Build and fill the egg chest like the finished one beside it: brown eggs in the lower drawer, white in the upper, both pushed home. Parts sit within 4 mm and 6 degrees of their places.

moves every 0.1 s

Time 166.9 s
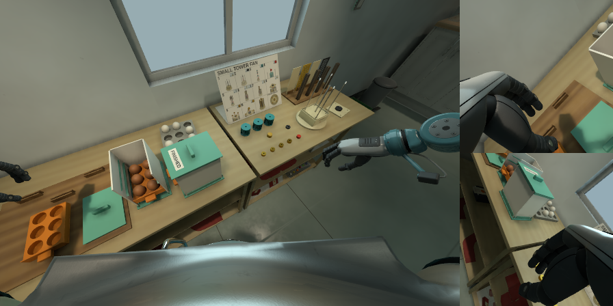C555 R584606311498600502411497546025t515527625i521567625m505567625e634523246 L357599291500600500538500407045t515483625i521424625m504423625e380574201 E497555

B462529533
B469524527
B477518520
B486511512
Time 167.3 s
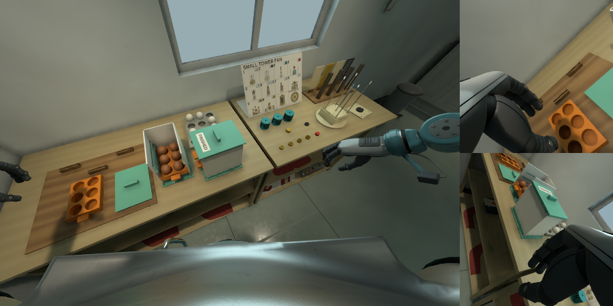C555 R584606311498600502411497546025t515527625i521567625m505567625e633523246 L357599291500600501538500407045t515483625i521424625m504423625e379574200 E497555

hold
hold
hold
hold
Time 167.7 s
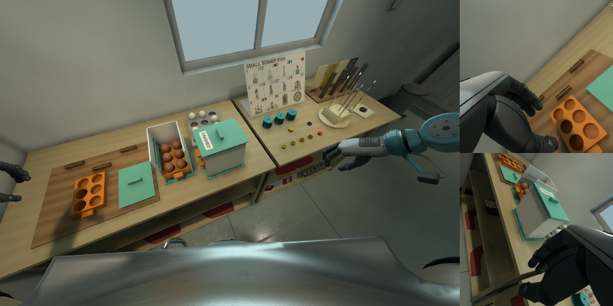C555 R584607311498600502411497546025t515527625i521567625m505567625e633523245 L357599290500600500538500407045t515483625i521424625m504423625e379574200 E497555

hold
hold
hold
L496512505t500502500i500497500m500498500
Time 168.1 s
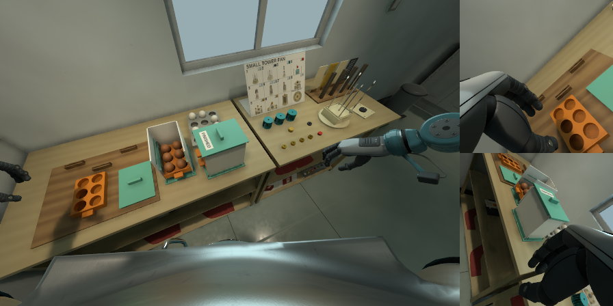C555 R584606311498600502411497546025t515527625i521567625m505567625e633523246 L357599291500600500538500407045t515483625i521424625m504423625e379574201 E497555

L490525510t500508500i500492500m500492500
L485537515t500513500i500487500m500487500
L482545518t500515500i500485500m500485500
L481549519
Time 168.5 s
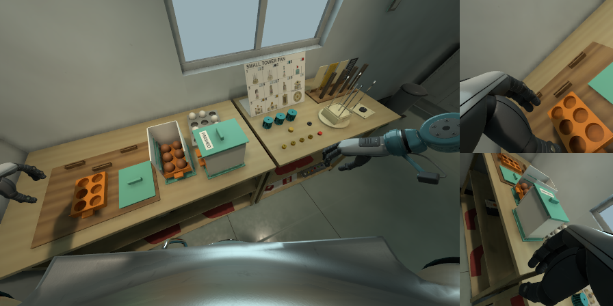C555 R584606311498600502411497546025t515527625i521567625m505567625e633523246 L352613296500600500538500407069t515495625i521411626m504411625e379575205 E497555

L481550520
L482550520
L483551519
L484551517
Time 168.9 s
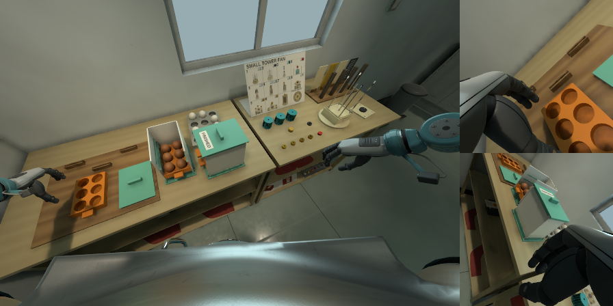C555 R584606311498600502411497546025t515527625i521567625m505567625e633523246 L344635305500600500538500407080t515501625i521406626m504406625e378579215 E497555

L487550515
L492542511
L496532506
L498517502
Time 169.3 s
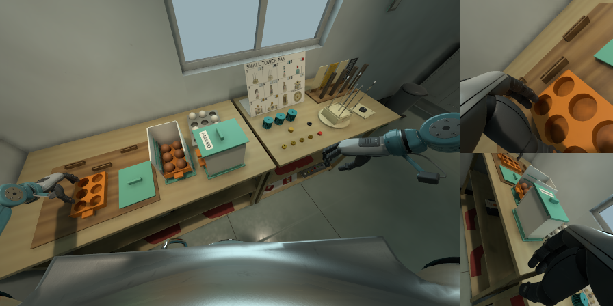C555 R584606311498600502411497546025t515527625i521567625m505567625e633523246 L340652309500600500538500407080t515501625i521406626m504406625e381585226 E497555

L500506501500499500500
hold
hold
hold
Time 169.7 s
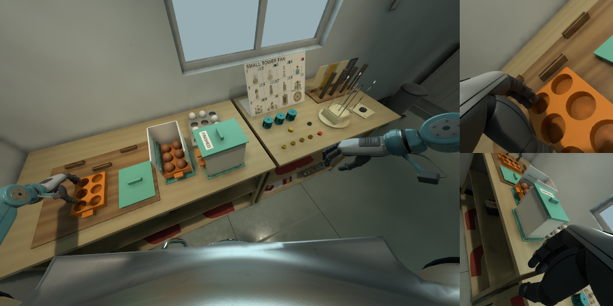C555 R584606311498600502411497546025t515527625i521567625m505567625e633523246 L340654310500600500539500408080t515501625i521406626m504406625e381586227 E497555

L500508500
L501517501
L501520501
L501518500
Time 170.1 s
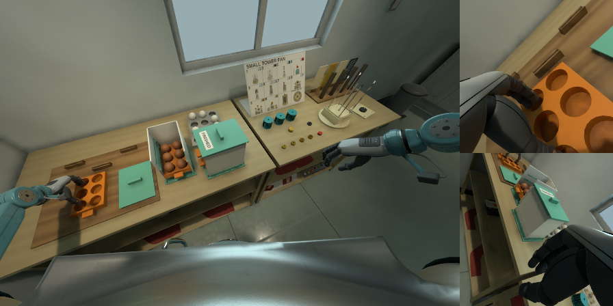C555 R584606311498600502411497546025t515527625i521567625m505567625e633523246 L340659310500600500539500408080t515501625i521406626m504406625e383588229 E497555

L500511500501500501500
hold
hold
Lt500499500i500502500m500503500
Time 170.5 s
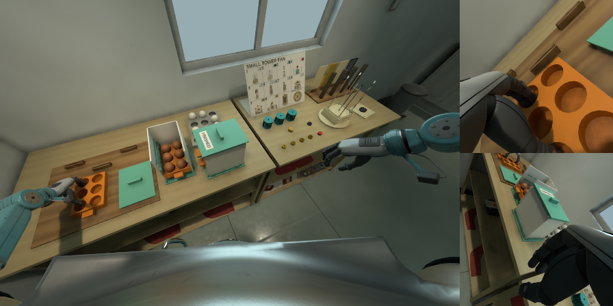C555 R584606311498600502411497546025t515527625i521567625m505567625e633523246 L340662310499600501539501408080t515501625i521406626m504406625e384589230 E497555

Lt500496500i500504500m500505500
Li500504500m500505500
Lt500497500i500504500m500505500
Lt500497500i500504500m500505500
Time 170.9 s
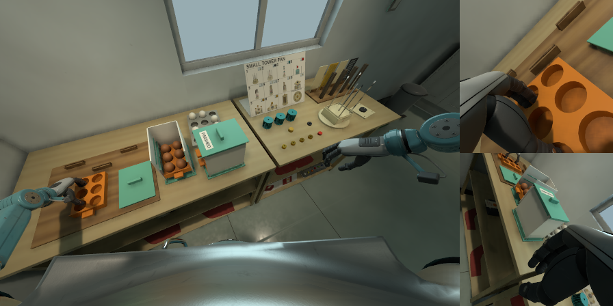C555 R584606311498600502411497546025t515527625i521567625m505567625e633523246 L340662310499600501539501408070t515497625i521411626m504412625e384589230 E497555

Lt500497500i500504500m500505500
Lt500497500i500504500m500505500
Lt500497500i500504500m500505500
Lt500501500i500504500m500499500
Li500505500m500499500
Lt500494500i500503500m500502500
